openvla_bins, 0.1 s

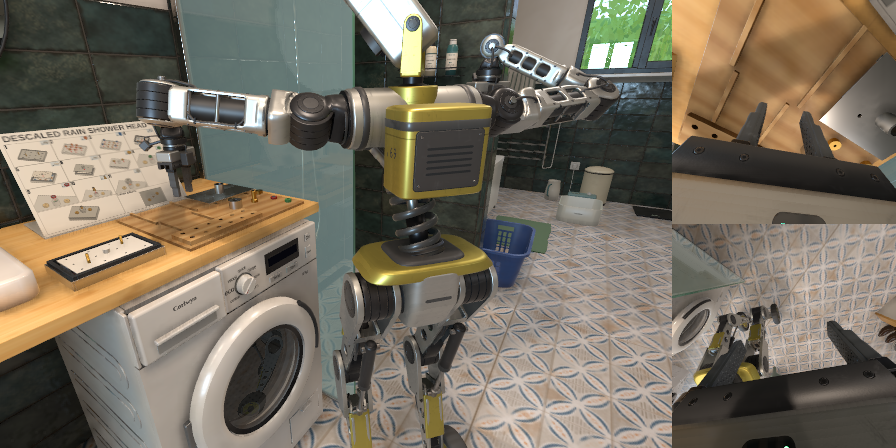R 431 -289 1039, 2 93 37, 97 -11 23, 110. L -454 -100 1048, 2 93 36, 24 -35 90, 45. Base. Camera 1257, -2 -93 -37

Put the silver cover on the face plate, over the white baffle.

128 128 128 128 128 128 255 132 121 145 128 128 128 105 128 128 128
